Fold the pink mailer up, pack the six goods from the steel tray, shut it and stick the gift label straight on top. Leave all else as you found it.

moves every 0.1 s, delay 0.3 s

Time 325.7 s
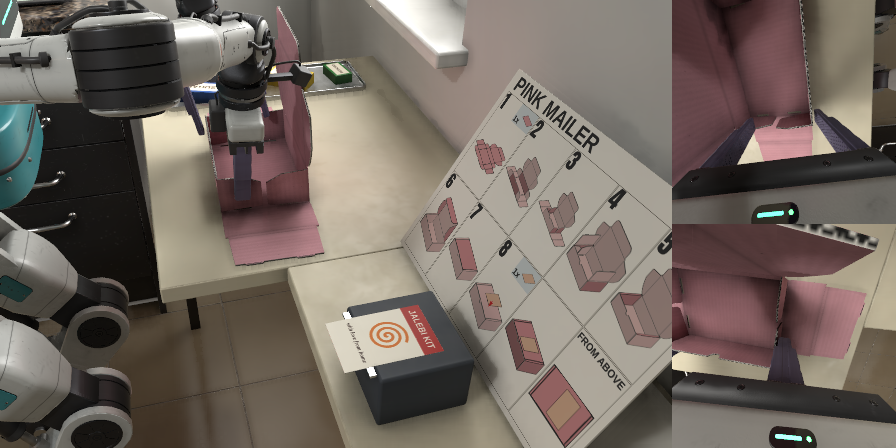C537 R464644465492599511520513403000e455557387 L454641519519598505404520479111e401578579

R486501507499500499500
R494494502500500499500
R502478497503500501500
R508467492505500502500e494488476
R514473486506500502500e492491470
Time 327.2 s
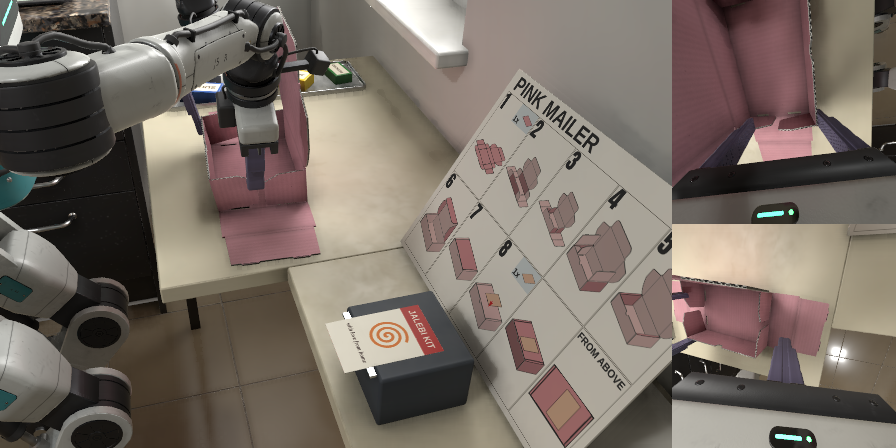C537 R472630448493595529520530407000e444558362 L454641519519598505404520479111e401578579

R506524479504500501500 L496514505
R503533488504501501500 L496514506
R501534495504501501500 L496514506
R500520499502500501500
hold
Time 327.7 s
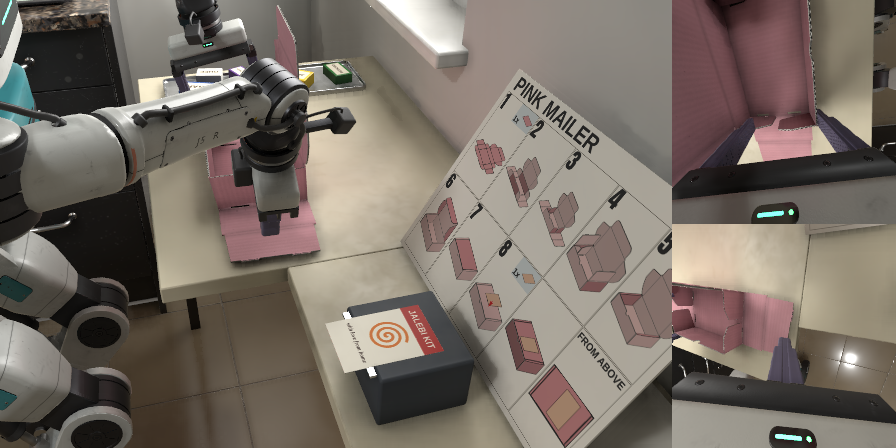C537 R478638430492592539520540411000e434566349 L454641519519598504404520479111e401578580

R501500501500500500500 L497514503
hold
hold
hold
R503507512e508498508
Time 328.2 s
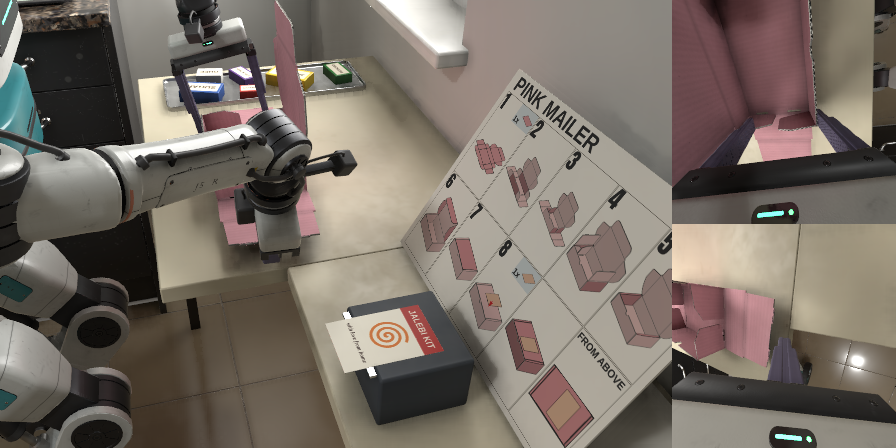C537 R478646429491590543519544412000e433569348 L454641520519598504404520479111e400578581

R503510522500499500500e515499514 L497514502499500507495
R502500520e511498511 L498513501
R500488513e505493506 L500514499
R498480513499500500500e504492505 L500514497498500506505
R497477516498500500500 L500514498
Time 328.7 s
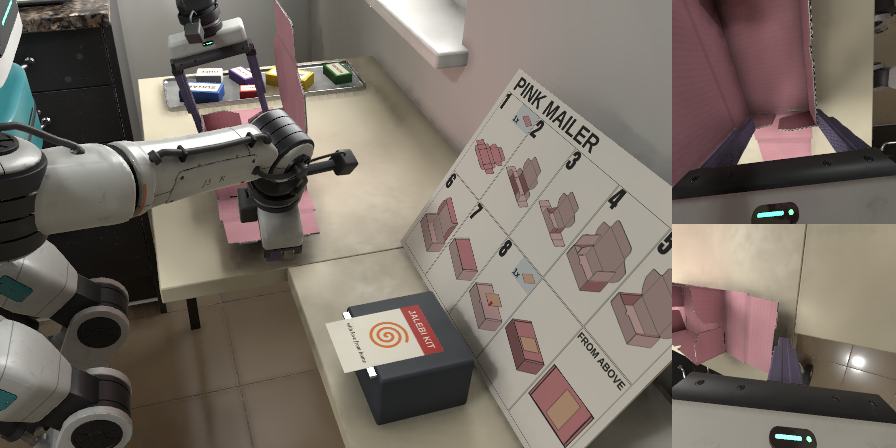C537 R478648433491590543520544412000e436569351 L454641520519598504404520479111e400578581

R497475517496500499500 L498514497498499506514
R497476518494500499500 L498514496
R496478521490500498500 L498514497498500506500
R496480524486500497500
R495485528485500497500 L498513499498501506486
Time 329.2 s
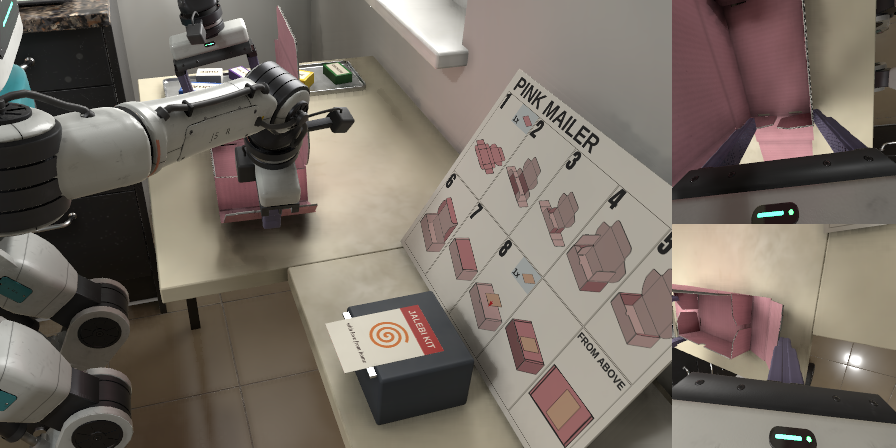C537 R477638441492591540520540411000e439564355 L455641519519598505404520479106e401578579

R494492531485500497500
R494498533486500497500e519478554
R494502532487500497522
R496506527491500498500
R498509521495499499540
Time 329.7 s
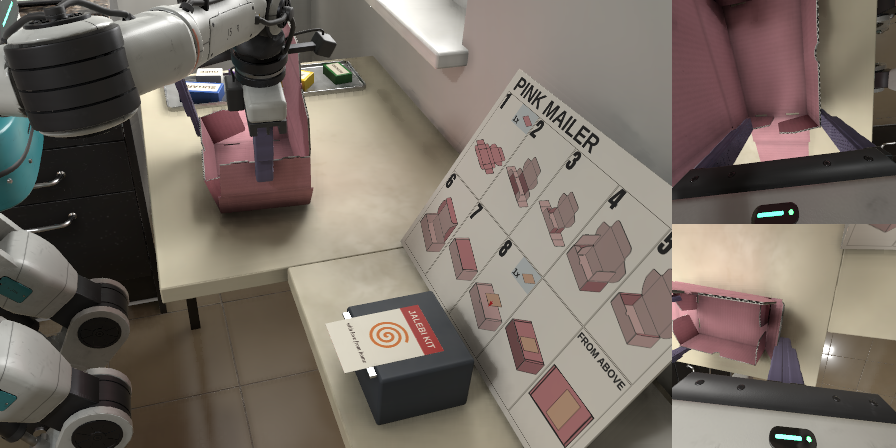C537 R474628454497599516521516404000e450553374 L454641519519598505404519478120e402579579

R499510515498499499540 L493514498
R499511512500500500539 L493514499
R499513511
R499516509501500500496 L492514501
R499516508
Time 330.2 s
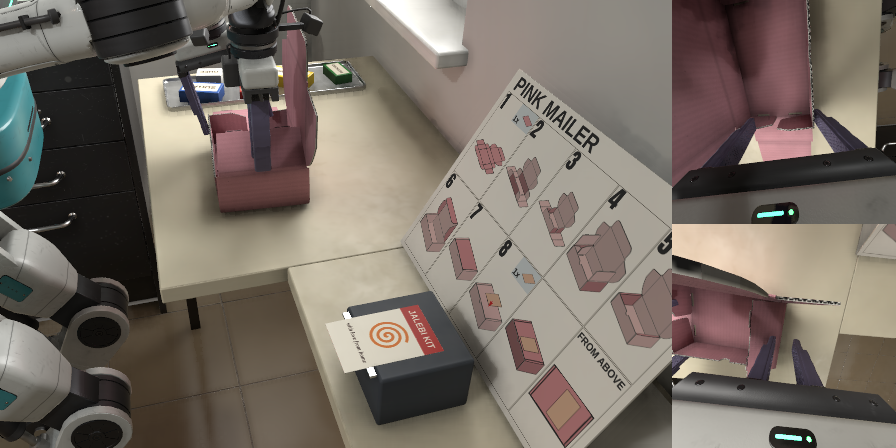C537 R472631467500600499522499402039e455549396 L456641519519598505404520479107e402578579

R499514507501500501489
R499515505
R500516500500500500493
R501517500
R501518497499499500493e501505501
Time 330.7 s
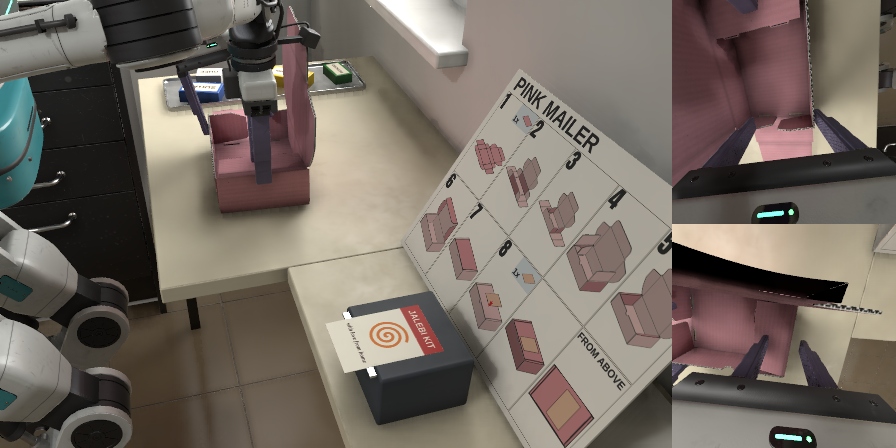C537 R471637472500600501521500402048e457552400 L456641519520598504404521479108e402578579

R502517496e501505502
R502516495500500500492e501506498
R502513495
R501510496500500501492
R502506495
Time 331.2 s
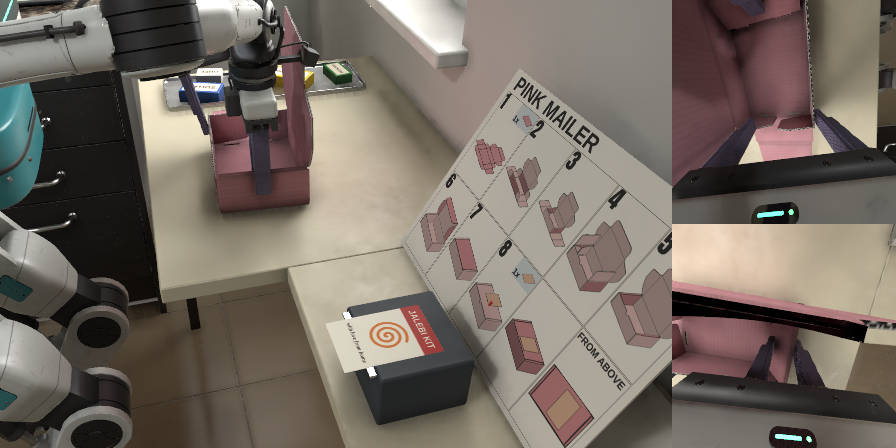C537 R471645471500600500522500402034e457556401 L456641519520598504404521480108e402578579

R502504496499500500481 L492514500
R502502494
R502500497500499500500
R502500496
hold
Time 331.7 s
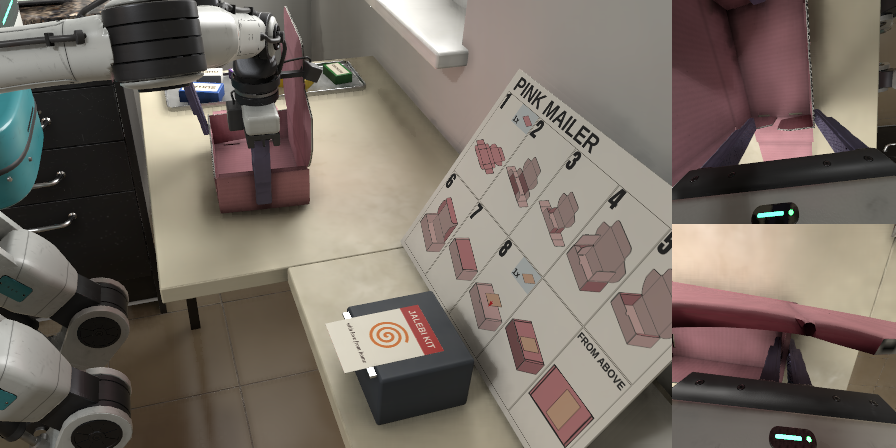C537 R471649469500600500521500402009e457557399 L456641519520598505404521480108e402578579

hold
L492500501
L492486501
L497474500
L500469496497499502460
R500500500 L504477479490494498460
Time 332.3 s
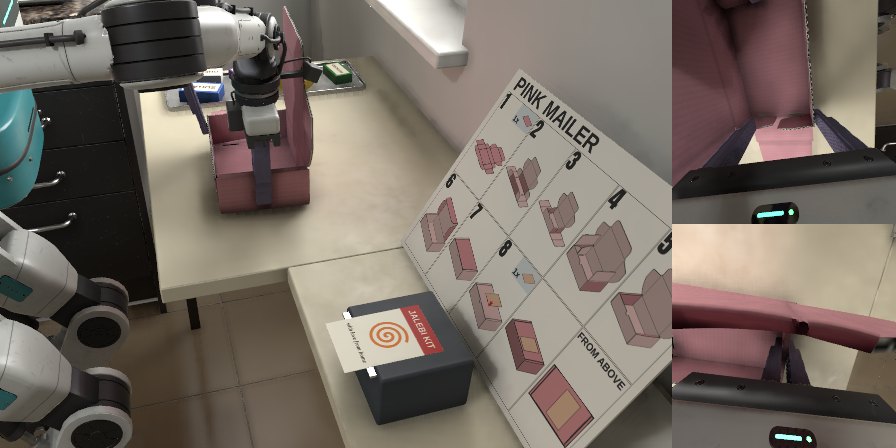C537 R472649468500600500522500402009e457557398 L454640519518598504404518479106e402578579

L508487460483489494460e501502499
L508494451480487492500
L507497450479487492460
L506500449479488492460
L505501449478488491460
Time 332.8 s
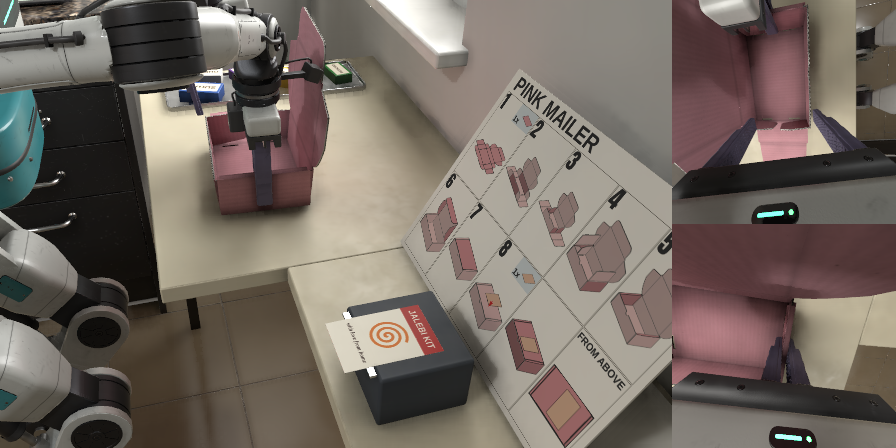C537 R472649468500600500522500402008e457557398 L455628510519598491406515468098e403574578

L505502450478487491460
R500500500500500500509 L505504451479487491460
L506507452480488492474
L507511457481489492500
L504514475488493495500
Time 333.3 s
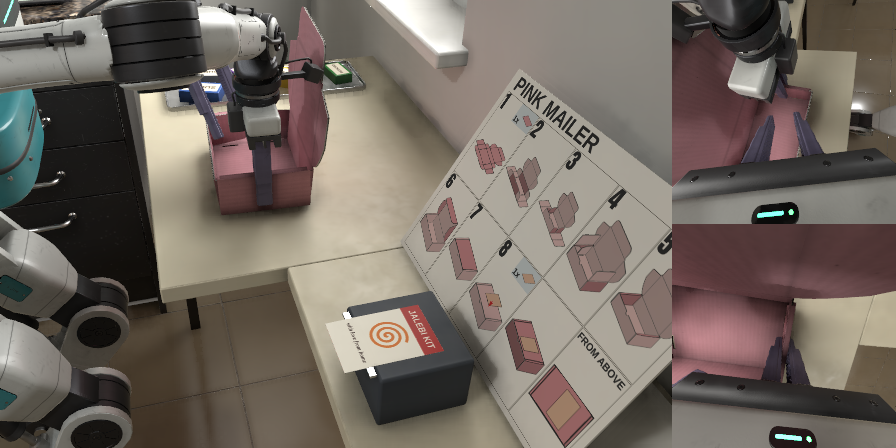C537 R472649468500600500522500402008e457557398 L459628482539583462420510441026e403586576

L501516492
R500502500 L500519500499500499500
R500503501 L500522501e494508502
R499505501 L500523501
R499506501
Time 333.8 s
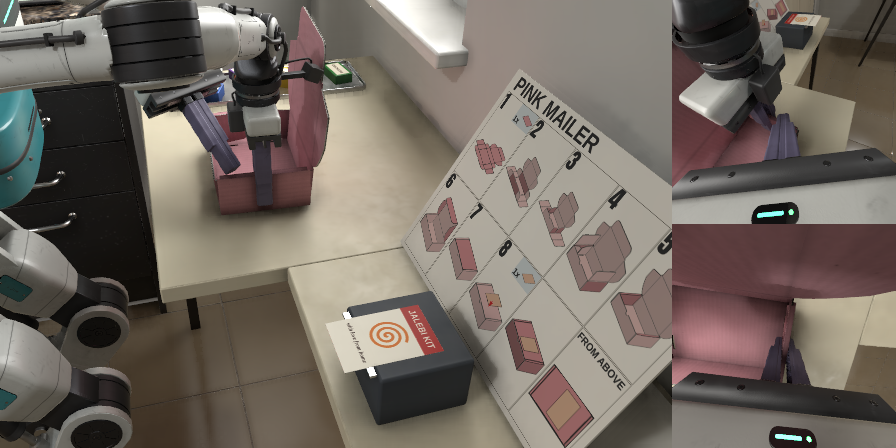C537 R472649468500600500522500402009e457557398 L461633464554567449431500427000e402602569

R499507501
R499508501
R499509501 L500522501
R499508501499500501514
R499508501499500501509
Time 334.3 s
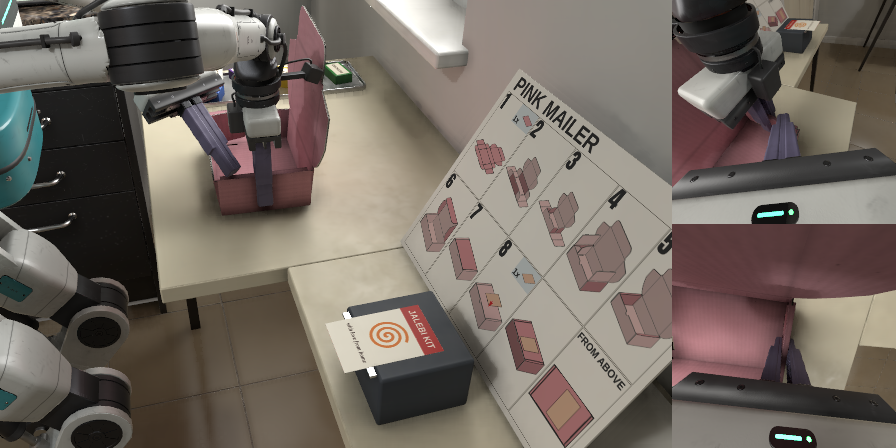C537 R472649467500600501522500402009e457558397 L461634464557563447431501428000e400603570

hold
hold
hold
R501501500500501500500
hold
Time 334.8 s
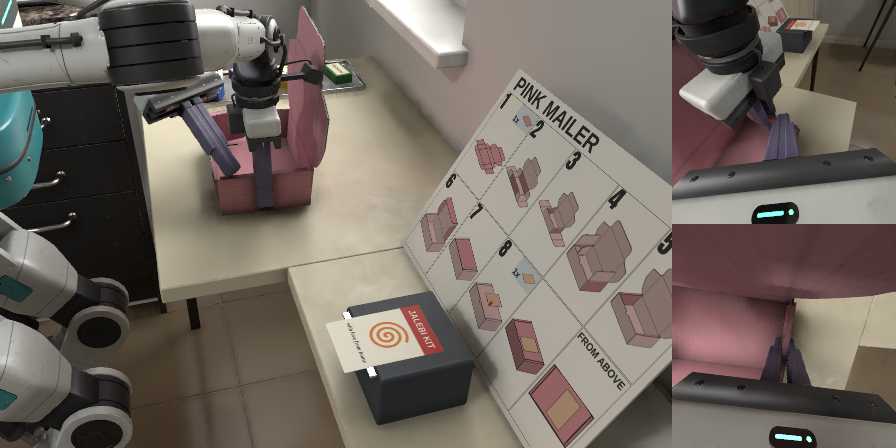C537 R472649468501600500522500402011e457558398 L461634464557563447431501428000e400604571

hold
hold
hold
hold
hold
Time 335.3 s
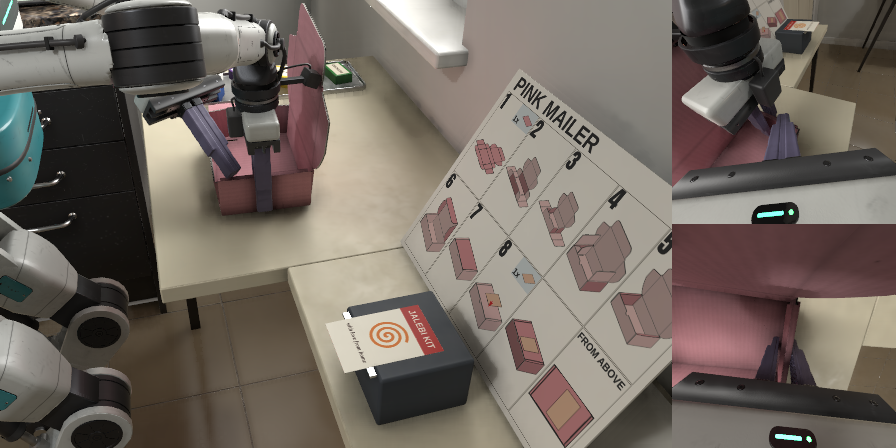C537 R472651468500600500521500402019e458559398 L461634464557563447431501428000e400604570

hold
R501500499
hold
R501501500
hold
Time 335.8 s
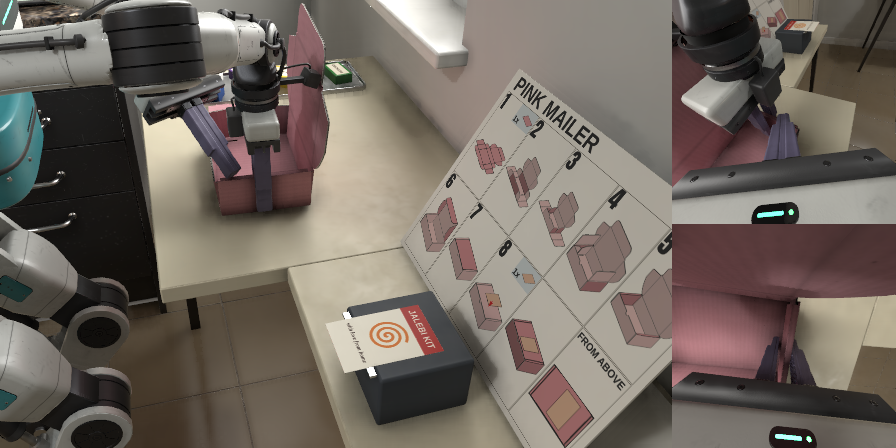C537 R472651468500600500521500402019e458559398 L461634464556563447431501428000e400604570

hold
hold
R503501499500499500482
R505500498 L499519503
L499510503
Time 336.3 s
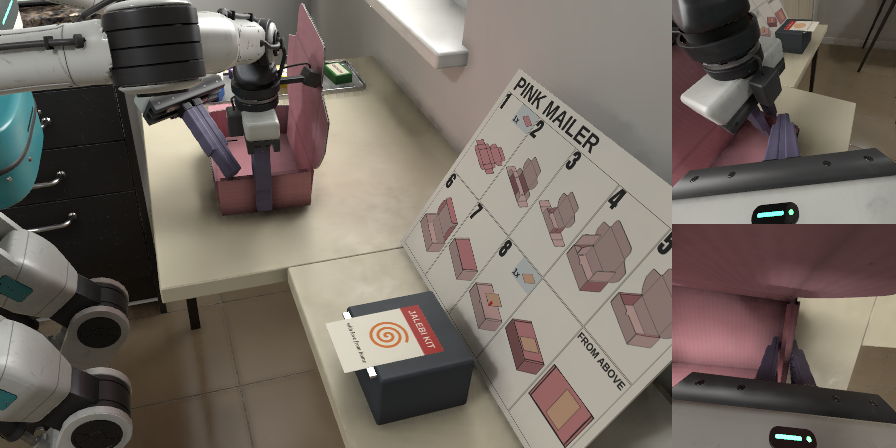C537 R472650468500600500521500402019e458558398 L461634464556563447431501428000e400604570

L499499503
L499488502
R502501498 L499480505501499502500
R502502494500499500500 L498486523500495506500
R503502489 L497496544498491512500
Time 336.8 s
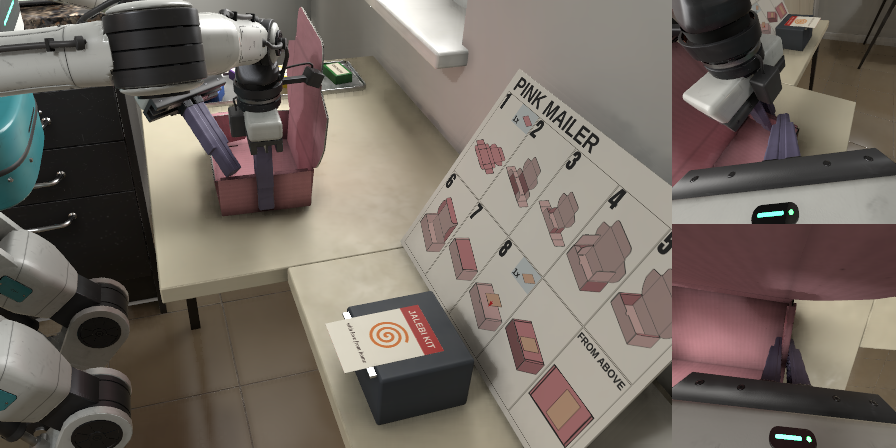C537 R473650467500600500522500403009e457558398 L461633464555566448431500427000e402603570

R504503486500498500500 L497502553497490514500
R504503486500498500500 L496502553497489514500
R502506491502499501500 L496502553497489514500e471485526
R501508496505500501500 L496502553497489514500e471483524
R501508497507500502500 L496502553497489514500
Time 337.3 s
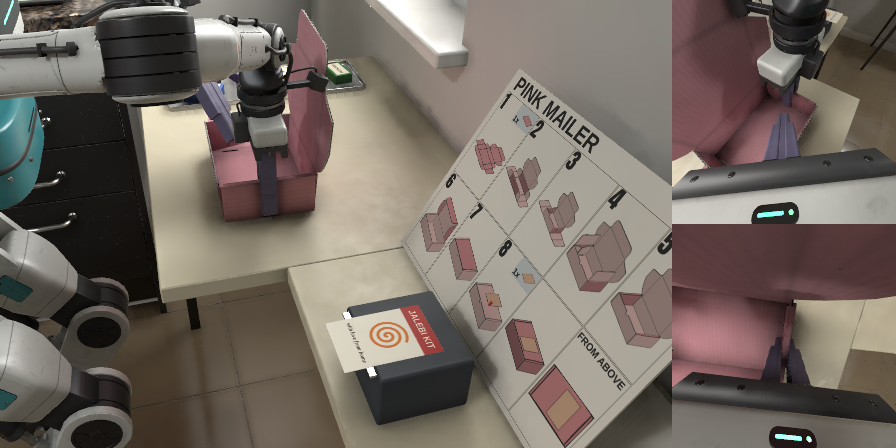C537 R474650463500600501525501403009e457559394 L460628484549574453443487419000e396596579

R501508498507500502500 L496502552497489515500
L496502552497488515500
L496502552497488514500
L495503551497489514500
L495505549497490514500
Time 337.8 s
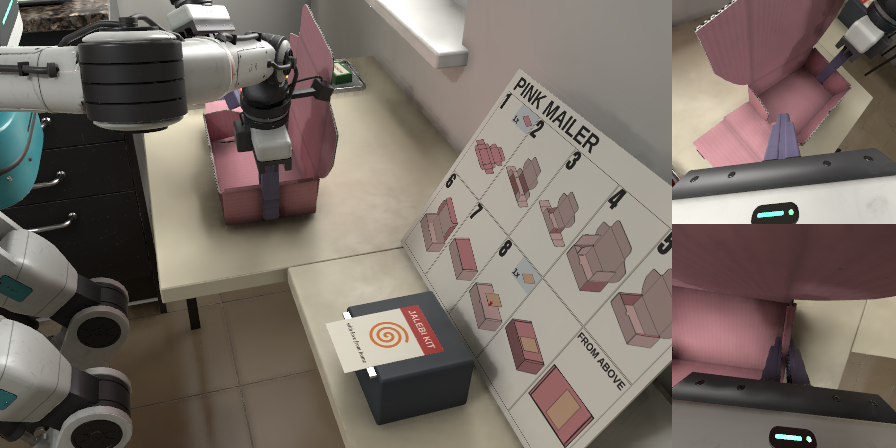C537 R475650461497599512525512404009e455561385 L457628513537583458468469411000e380588591

L493507548497490513500
L490510546498490513500
L491516538498490513500
L493522528498490512500
L495532517498491512500
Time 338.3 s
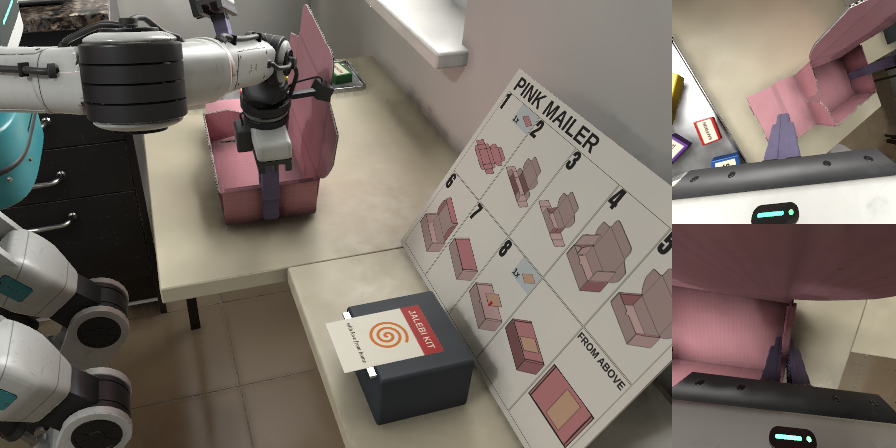C537 R475650461497599511525512404009e455561385 L453631541524588459497458409000e369585596

L497537508498491511500
L500525502499494507500e505504498
Re500499501 L500509501
hold
L501500500
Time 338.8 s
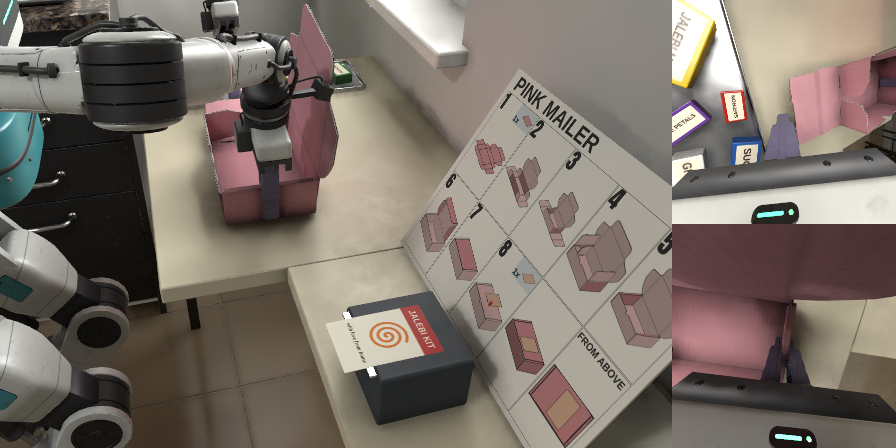C537 R475650461497599511525512404009e455561385 L450646552511590457522456413000e369587596

hold
hold
L502501500
hold
hold
L501500500
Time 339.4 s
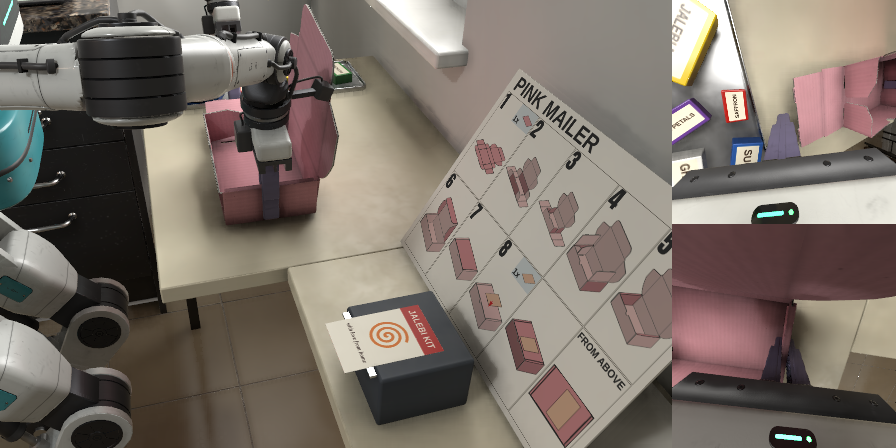C537 R475650461497599511525512404009e455560385 L450646552511590458523456413000e369587596

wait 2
L505506489
L508510480
R500509498497500499500 L507501482
R500509498494500498500 L504488488
R499509499493500498500 L504479485500500500500
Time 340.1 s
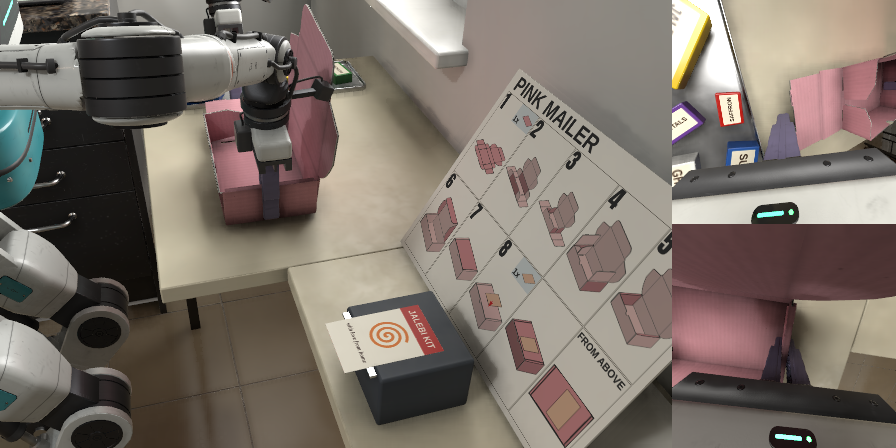C537 R475650461497599511525512404009e455560385 L452648549511590458523456413000e370588595

R499509500494500499500 L504477484502500500500
R499509499496500499500 L504476483504500501500
L505476482506500502500
R500509499498500500500 L506477480510500503500
L507480477513500504500
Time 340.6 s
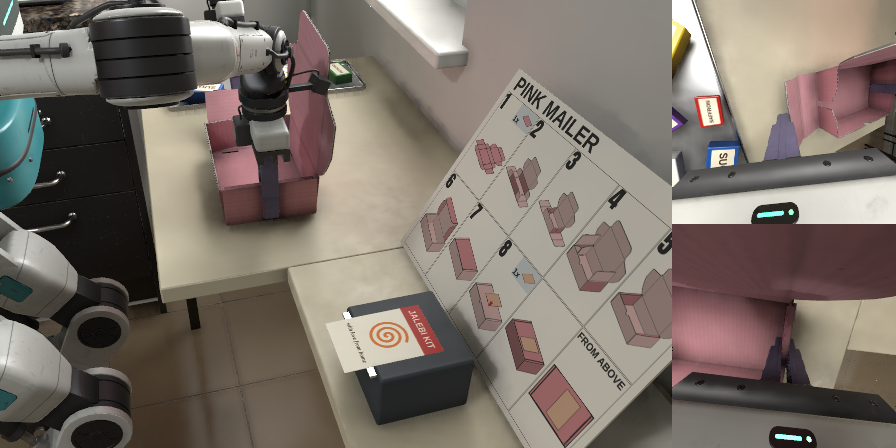C537 R475650461500600501525501403009e456558391 L454639542511591460523459412000e375587594

L508485473515500504500
L509491470515500504500e542485473
L510497468514500504500e542485468
L510502469512500504522
L509506474509500503500
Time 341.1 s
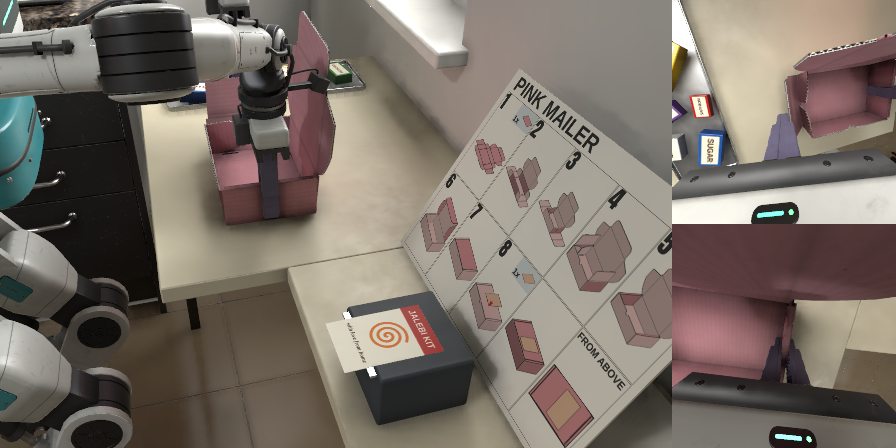C537 R475650461500600500525499403009e457558393 L457628529505598482525482405000e393581586

L508508481505500501540
R499509499500500500500 L506510486502500500540
L504512490500500500540
R499509499 L504514491499500500540
R499509499500500500500 L503516492499500500517
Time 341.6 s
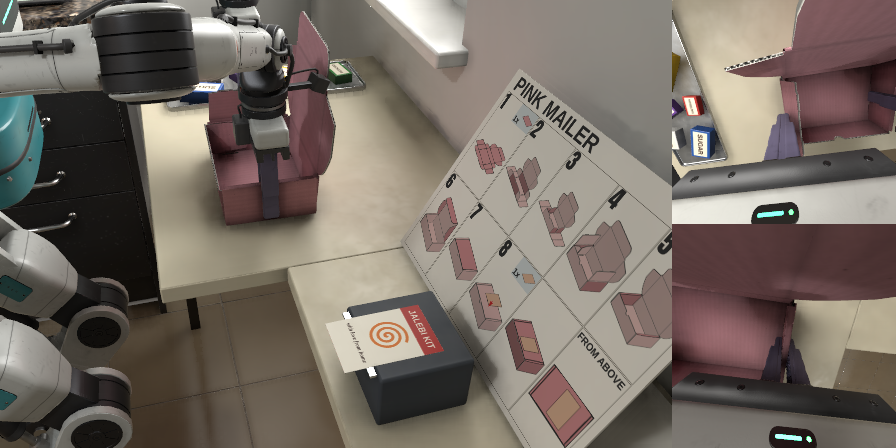C537 R475650461500600500525500403009e457558393 L461630515500600500526500403005e410576570

L502515494
L502513494500501500492
L502513495
L501515498500500500494
L500518500
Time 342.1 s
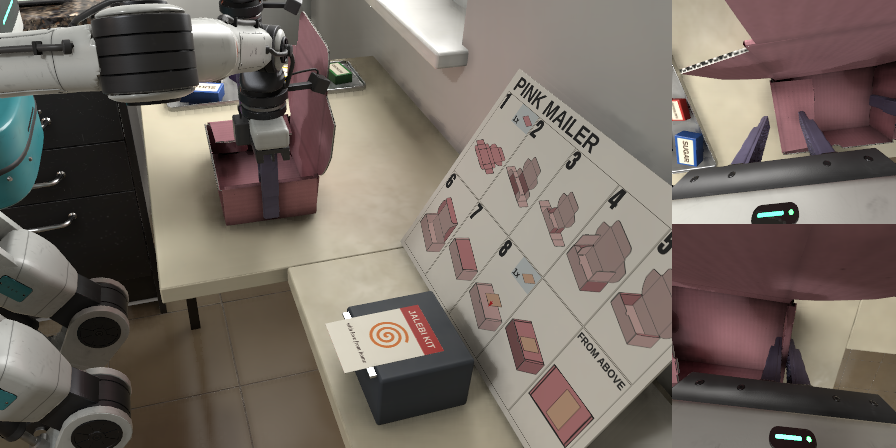C537 R475650461500600500525500403009e457558393 L462637511500600500525500403048e412579567

L500520502499500500492
L500519503
L500518501499500500492
L499514503
L499512501500500501490
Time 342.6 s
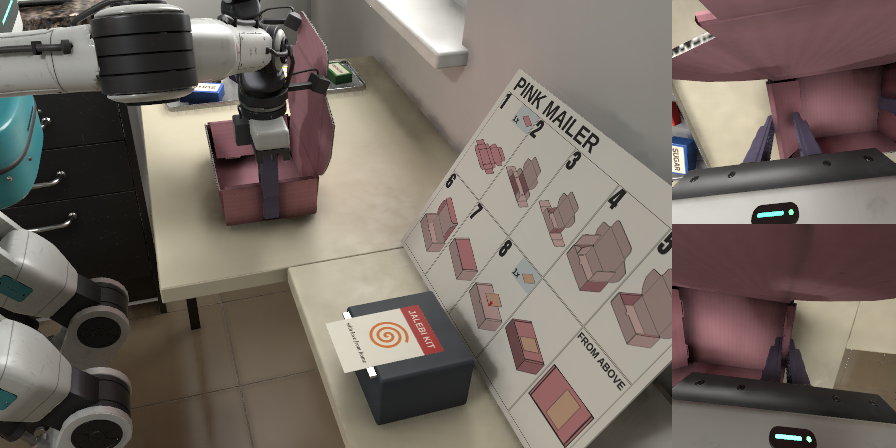C537 R475650461500600500525500403009e457558393 L462643511501600501525500403035e412582566

L499509503
L499508502500500500490
L499507504500500501490
L499507505501500501490
L499507504501500501491
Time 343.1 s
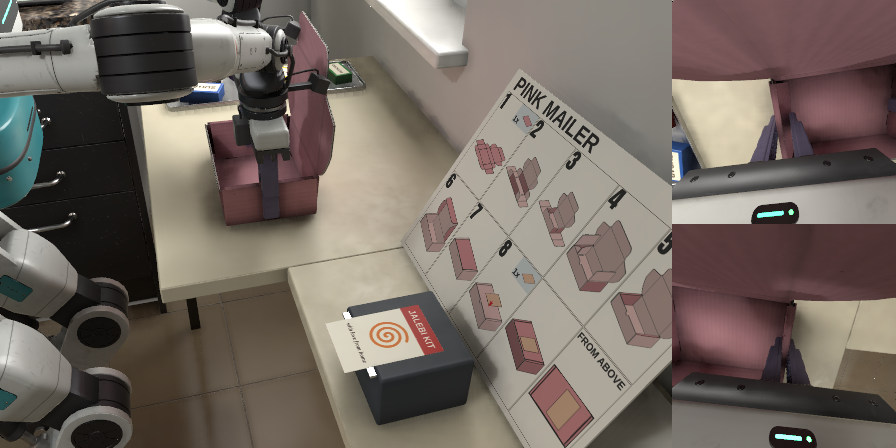C537 R475650461500600500525500403009e457558393 L462647513501600500525500403020e411585567

L499507504502500501492
L499507503502500501493
L499507502502500501493
L500506500501500501495
hold
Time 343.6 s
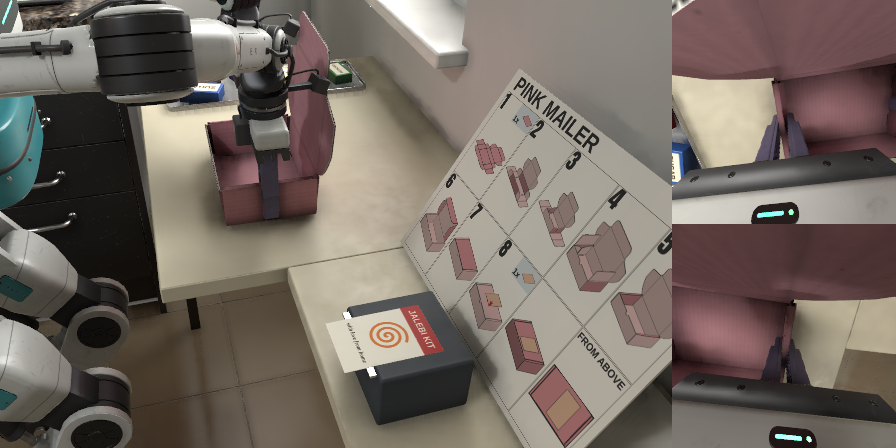C537 R475650461500600500525500403009e457558392 L462647514501600499525499403010e409585569

R499508499500500500517
R500505500
R501502500
R501501500
R501497500
R500482501
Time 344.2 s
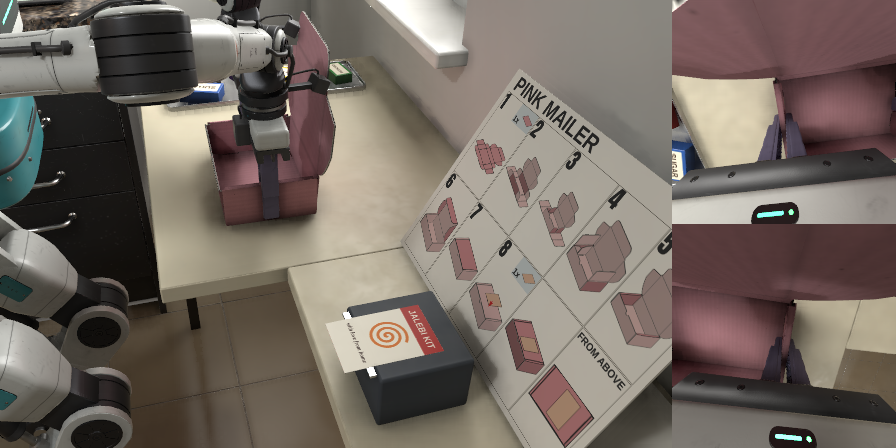C537 R475650461500600500525500403011e457558392 L462647514501600500525500403008e410585569

R500466501
R501459500
R499461502501498500474e494479496
R490472514505491495500
R481484528510484489500
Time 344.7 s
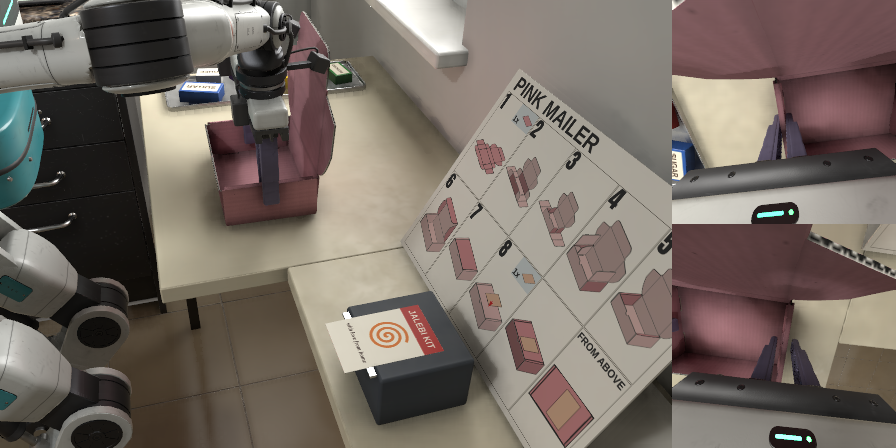C537 R475640461501600500525500403026e456555391 L462647514501600500525500403008e410585569

R478491534512481487500
R479493536513480487500
R481496538513480487500
R483500539513480487500e502502506
R484502540513480487500
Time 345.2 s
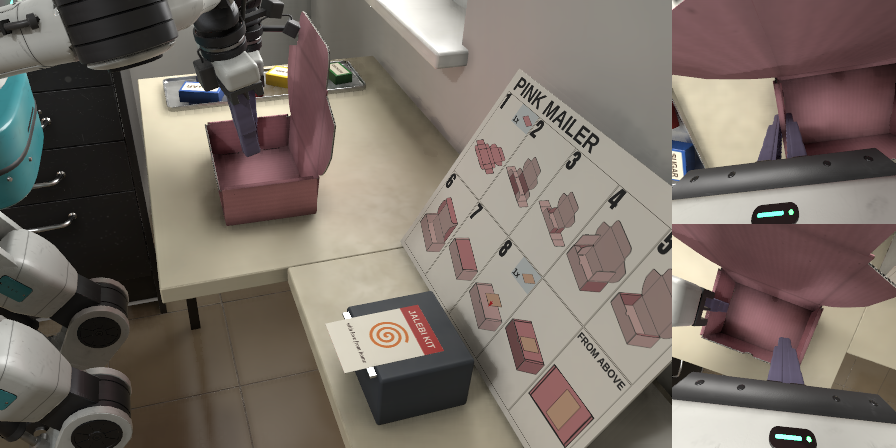C537 R467628473515597517549508413000e453547388 L462647514501600501525500403008e410585569

R483503540513481487500
R483504540513481487500
R484504540513480486500 L500506500500500501509
R486506539514480486500e506525510
R488510537513481488500 Le500501500
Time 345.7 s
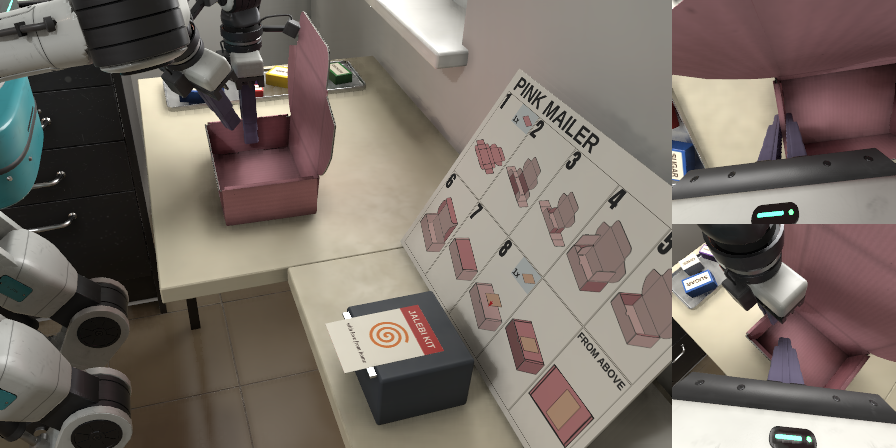C537 R457628495527584548580508440000e455550392 L462647514501600501525500403008e410585569

R494514522508489493500
R499518507
R502520500 L500507500
R502521499500500500500 L500508500
R502522496 L500509500
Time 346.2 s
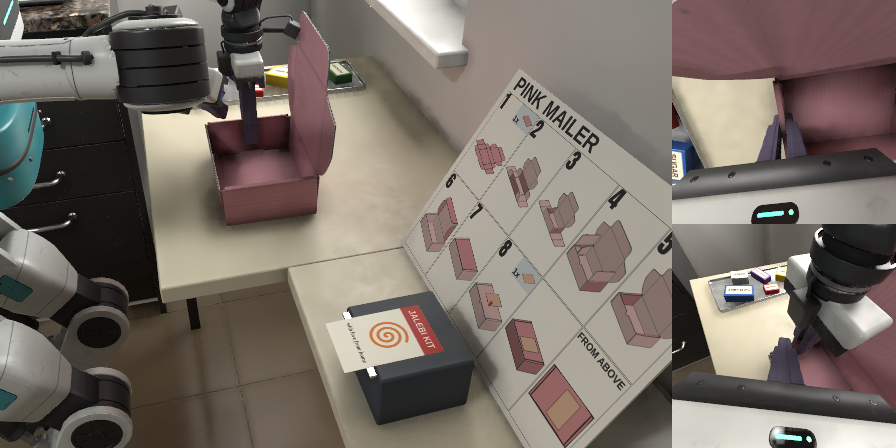C537 R450633512525567570594500467000e458563398 L462647514500600501525501403009e410584568

L500510500
L500511500
L500512500
hold
R502522495 L500509500499500501514
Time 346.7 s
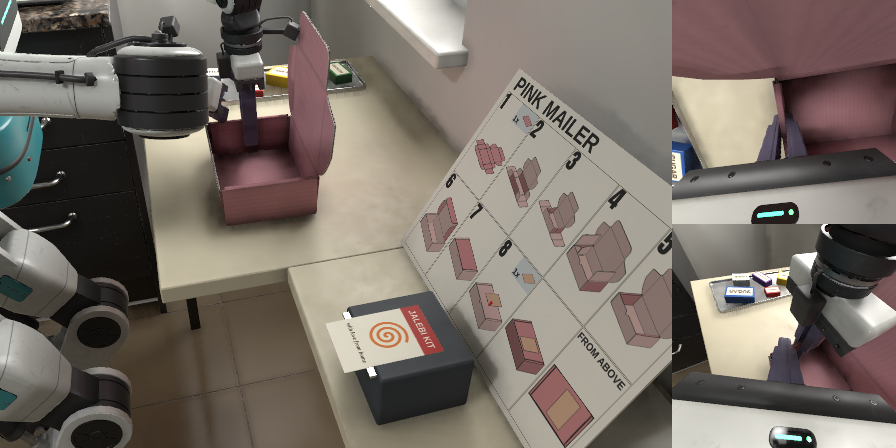C537 R450634513526563574595498468000e458569397 L462648514501600501525501403010e410585568

hold
hold
hold
R502522495
hold
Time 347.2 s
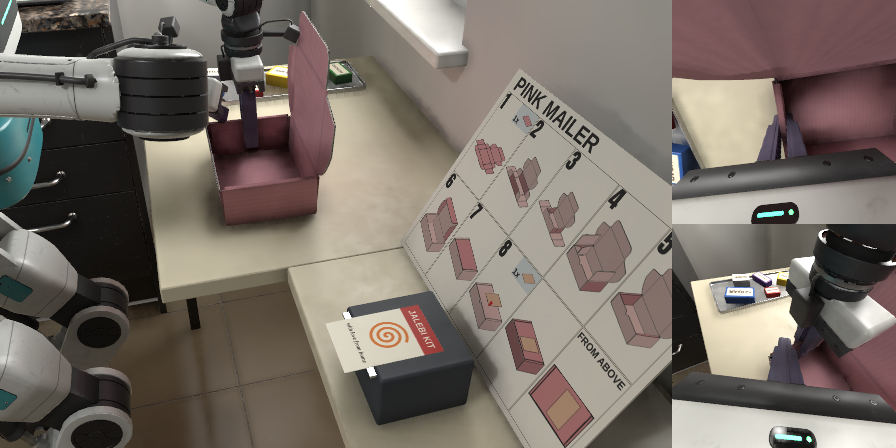C537 R450634513526562574595499468000e458569397 L461649514500600500525500403018e410585568

L501500501
hold
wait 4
L501502502
hold
hold
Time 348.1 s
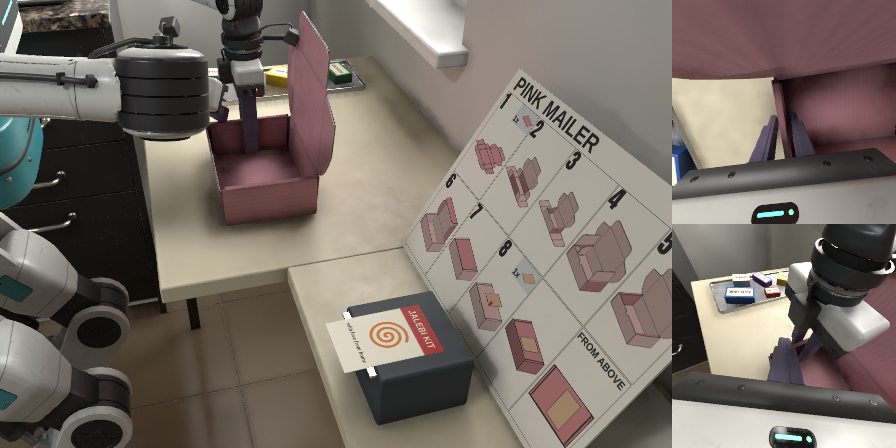C537 R450634514525562574595499468000e458569397 L461650514500600500525500403024e410586568

hold
R502506492493501503500 L501483500
R502492487 L501464500
R503485480493499503500e495463487 L500457500
R503483470492496502500e490456479 L498460503
R504487459490495502500e484455471 L494474520500505500500
